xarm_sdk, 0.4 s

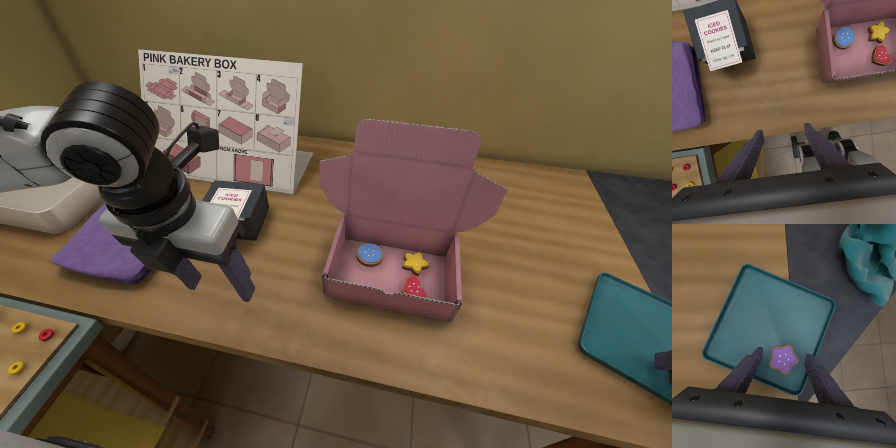R 432 -474 880, 25 -5 -97, -20 -98 0, 77. L 348 238 991, 13 0 -99, 0 -100 0, 75. Base. Head 13 46. Camera 148 19 1374, 67 16 -72, 23 -97 0
right.set_servo_cartesian([432.2, -474.3, 880.0, -179.8, -14.8, -11.6])
right.set_gripper_position(513)
left.set_servo_cartesian([348.2, 238.2, 991.5, 179.8, -7.4, 0.1])
left.set_gripper_position(495)
base.move(0.0, 0.0, 0.0)
head.move(13.5, 46.3)

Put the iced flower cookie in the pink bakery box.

right.set_servo_cartesian([432.4, -474.8, 869.7, -179.8, -14.9, -11.6])
right.set_gripper_position(473)
left.set_servo_cartesian([348.5, 238.3, 991.3, 179.8, -7.4, 0.1])
base.move(-0.1, 0.0, 0.0)
head.move(13.6, 46.3)
